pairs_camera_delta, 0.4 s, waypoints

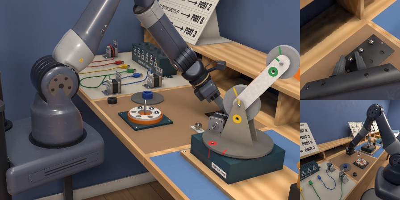R 250 27 1412, 65 70 30, 4 37 -93, 30. Camera 573, 3 -93 -38

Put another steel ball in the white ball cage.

position x=+0 y=+2 z=+0
